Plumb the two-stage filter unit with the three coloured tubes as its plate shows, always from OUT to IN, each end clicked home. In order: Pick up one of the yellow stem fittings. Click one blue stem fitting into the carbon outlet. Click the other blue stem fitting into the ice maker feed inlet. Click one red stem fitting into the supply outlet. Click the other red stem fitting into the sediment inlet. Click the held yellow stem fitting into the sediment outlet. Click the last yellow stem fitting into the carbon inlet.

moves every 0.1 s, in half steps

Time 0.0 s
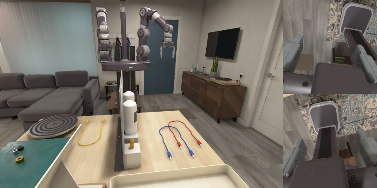C519 R425528533500600501400500495094e408432586 L552522564500600499400500495094e505430598

R499502502 L497502501
B502504500
B506513500
B511526500
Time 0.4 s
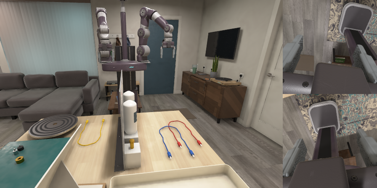C519 R427528532500600501400500495094e410432585 L554522563501600499400500495094e507430598

B517538501
L518508495 B521548501
B524555501
B525558501
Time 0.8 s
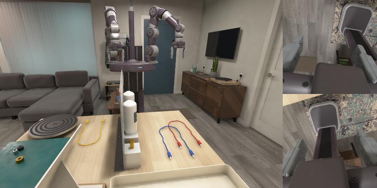C519 R450528523500600501400500495094e430432578 L578523555500600499400500495094e527430590

B525557501
B523552501
B520545501
B516535501
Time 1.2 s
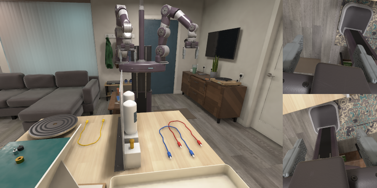C519 R472528515499600501400499494094e452432570 L599523547500600499400500494094e549430582

B511523500
B504510500
R489502504
hold
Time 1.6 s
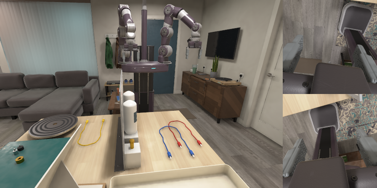C519 R476528514500600501400500494094e458432568 L603522545500600499400500494094e554430580

hold
hold
hold
hold
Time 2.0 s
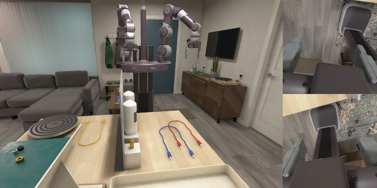C519 R476528514500600501400500494094e458432567 L603522545500600499400500494094e555430580

hold
hold
hold
R478500499500504500460
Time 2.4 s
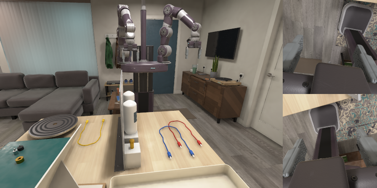C519 R475528514500600501400500495094e459432567 L603522546500600499400500494094e555430580

R460500495500510500460
R430498490497528501460
R405496488496546500484
R391494488496558500500
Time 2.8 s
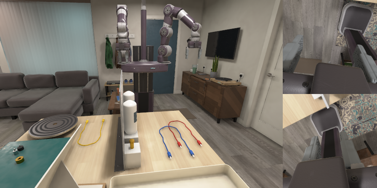C519 R460527511501600499402501519038e456432569 L603522545500600499400500494094e555430580

R391494488495560502500
R392494486496560505500
R394494487496560505500
R395498485496560505500
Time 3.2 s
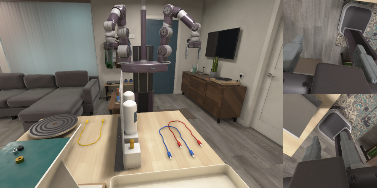C519 R438525509499600497419501558038e453432568 L603522546500600499400500494094e555430580

R396504483495560506500
R395514481497560507500
R401528477498560505500
R413548469498562505500
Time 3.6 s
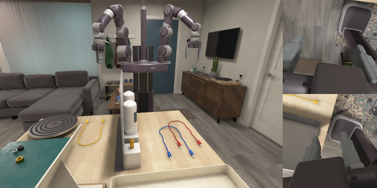C519 R418529504495600496451500587038e446434560 L603522546500600499400500494094e555430580

R430566466497562507500
R453582463499560508500
R475592462499560508500
R494598464498560505500
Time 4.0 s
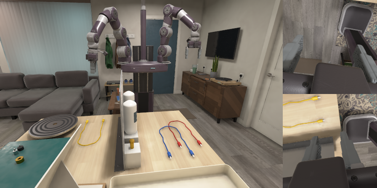C519 R409546496489599500492499600038e438442544 L602522545500600499400500494094e555430580

R509598467498560505500
R517598468499560506500e492552426
R523598469499560506500e495556423 Le500496500
R523598469499560506500
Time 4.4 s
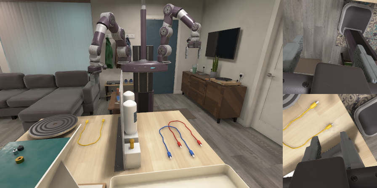C519 R413566490486599506535499594038e435453528 L603522545500600499400500494094e555429580

R522600471500560504500
R524598471500560504500
R523598473500560504500
R522598475500560504500
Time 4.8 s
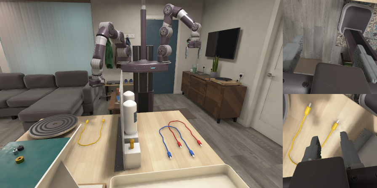C519 R417586483487598514571499570038e435471514 L603522545500600499400500494094e555429580

R522600475503560503500
R521600477503558503500
R520602480501558503500
R516604485501558503500
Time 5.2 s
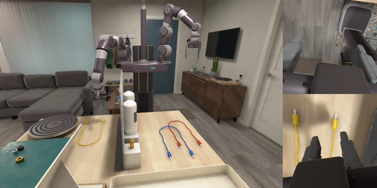C519 R420603479492597521592499540038e435492506 L603522545500600499400500494094e555429580

R513600491502552501500
R508576497500536500500
R504550500500518500500
R500524500
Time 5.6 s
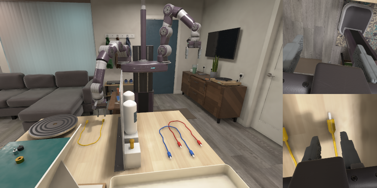C519 R422620478497597525599499513038e434509503 L602522545500600499400500494094e555429580

R502510501
hold
hold
R501510503
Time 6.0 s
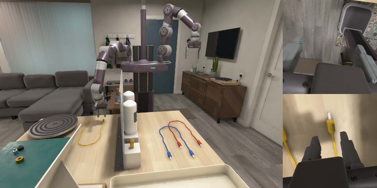C519 R422621478497597524599500513038e434510503 L603522545500600499400500494094e555429580

R501522507
R502534510499502502500
R503544512
R501544512
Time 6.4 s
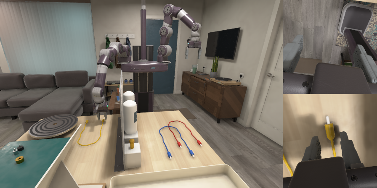C519 R423628480497597524599500512038e435515503 L603522545500600499400500494094e555429580

R500540511
R499530508
R500520504
hold
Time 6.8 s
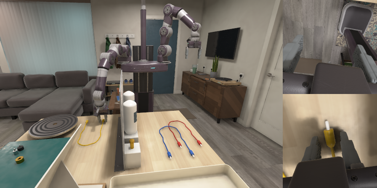C519 R423633481497597524599500512038e435521504 L603522545500600499400500494094e555429580

R501504503
hold
hold
R499500502500500500462
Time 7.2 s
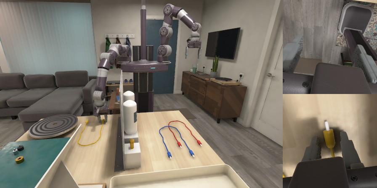C519 R423633481497597524599500512038e435521504 L603522545500600499400500494094e555429580

hold
hold
R500502500
R500500500
R497486501
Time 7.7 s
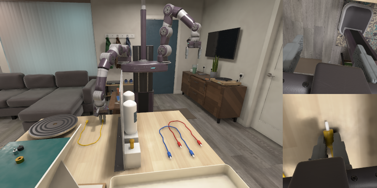C519 R423633481497597524599500512015e435521504 L603522545500600499400500494094e555429580

R493464501
R489432500501500498500
R485406500500494496500
R483394499498476490500
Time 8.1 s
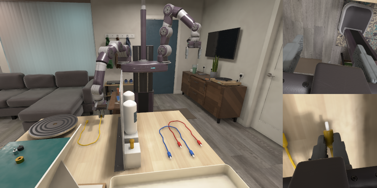C519 R421620480497597523599499514015e433508504 L603522545500600499400500494094e555429580

R483394499497460488500
R483396499495450487500
R483398499493446486500
R483398499491444487500
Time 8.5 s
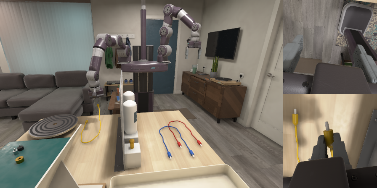C519 R417598480500598518589492546015e431487508 L603522545500600499400500494094e555429580

R484396497490444489500
R483396499488444492500
R483398499485444493500
R481400498485444495500
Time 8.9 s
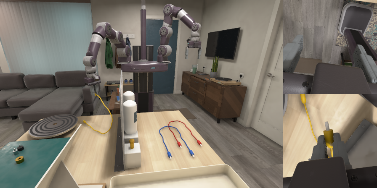C519 R414577479500600508563494577015e430469517 L603522545500600499400500494094e555429580

R480400500485444500500
R481400503484444502500
R480400506482446505500
R479400508481446507500
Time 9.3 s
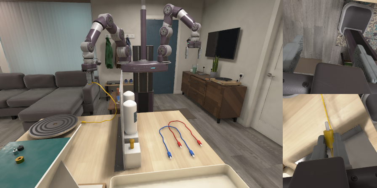C519 R409556479498600495528505596015e432454529 L603522545500600499400500494094e555429580

R479400508482446510500
R478402510483448514500
R477404512484450517500
R476404513483450519500
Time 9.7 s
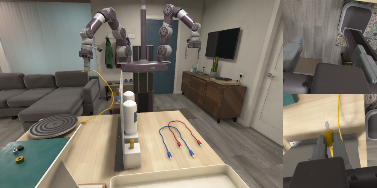C519 R405535480494598480489519598015e436442543 L603522545500600499400500494094e555429580

R476404513484450521500
R476404515484450526500
R475406517485452528500
R477406518486454531500
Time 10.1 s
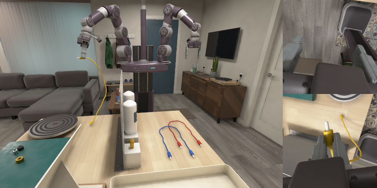C519 R400517483488594467456525586015e441435557 L603522545500600499400500494094e555429580

R475406517487456534500
R475408517490458537500
R475410517492460538500
R475408517491464540500
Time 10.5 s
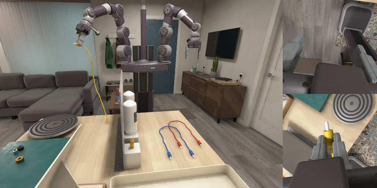C519 R394494486477584451423515562015e447431569 L603522546500600499400500494094e555429580

R477414518492468538500
R482434516494480528500
R489456510494490517500
R494482504
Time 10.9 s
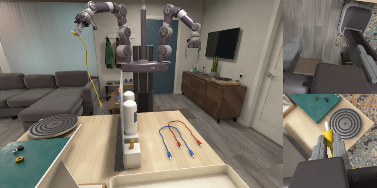C519 R391480489469576443412501548015e452430575 L603522546500600499400500494094e555429580

hold
R498502499
hold
hold
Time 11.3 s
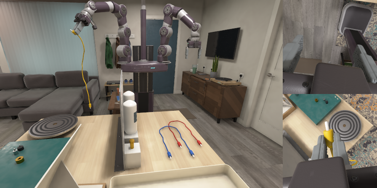C519 R390479489469575442412500548015e452430576 L603522545500600499400500494094e555429580

hold
hold
hold
hold
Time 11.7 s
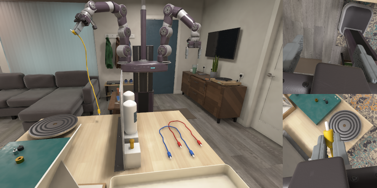C519 R390479489469575442412500548015e452430576 L603522546500600499400500494094e555429580

hold
hold
hold
hold
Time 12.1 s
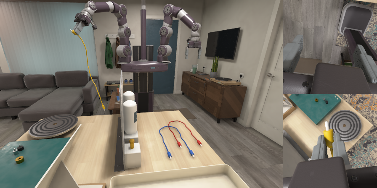C519 R390479489469575442412500548015e452430576 L603522546500600499400500494094e555429580

hold
hold
hold
hold
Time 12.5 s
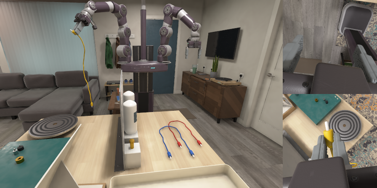C519 R390479489469575442412500548015e452430576 L603522546500600499400500494094e555429580

hold
hold
B500501499
B498506494
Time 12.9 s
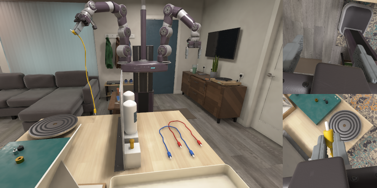C519 R390479489469575442412500548015e452430576 L603522545500600499400500494094e555429580

B496514485
B493524475
B491534465
B489543456
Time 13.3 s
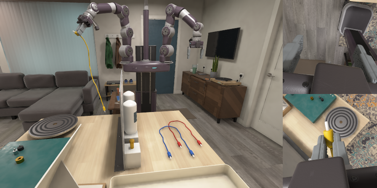C519 R392479500465576445416501554015e460430582 L608522542500600499400500501094e563429579

B488552447
B486558440
B485562435
R471512496 B485566431
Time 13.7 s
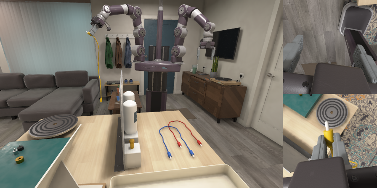C519 R404479523456576452426499567015e478430593 L623524529499600500402499518094e581429577

B485568429
B484568429
B483567431
B484565433
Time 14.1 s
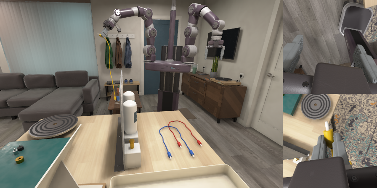C519 R417479556447575461441501581015e506430605 L633522516500600499407500538094e602429571

B485562436
B487556442
B488549448
B490542456
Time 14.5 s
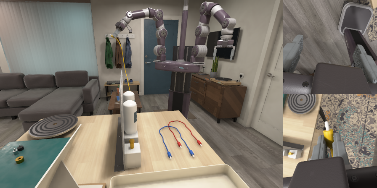C519 R434479577441575470455501589015e531430610 L641522503499600499414500552094e621429556

B492534465
B494524475
B496513486
B498506493
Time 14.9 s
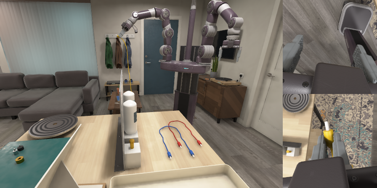C519 R446479585439575476463500593015e542430611 L645523492499600500420499560094e628429550

B501507492
B504515482
B507525470
B509535459
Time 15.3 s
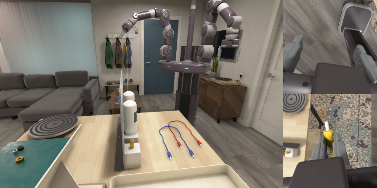C519 R447480590438576479468501595015e548430609 L641522487500600499423500564094e630429543

B511543450
B514550441
B517555433
B519559427
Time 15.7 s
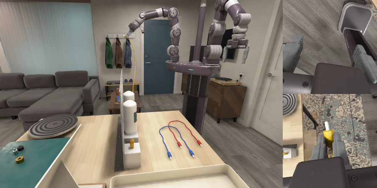C519 R461479597435575489484500599015e564430600 L635523463499600500435500576094e633429521

B520563423
B520566421
B520567420
B520566420
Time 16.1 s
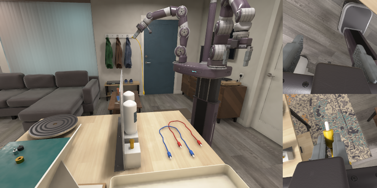C519 R477480604434575502504501600015e584430584 L621523438499600500451500587094e631429492

B520565422
B519561426
B517556432
B515550439
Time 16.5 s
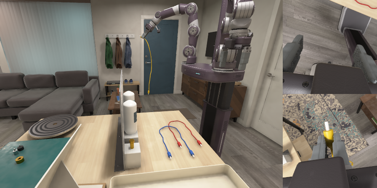C519 R500479606437575519529500596015e597430565 L599523410499600500474500597094e622429465

B512543448
B510535458
B507527467
B504518478
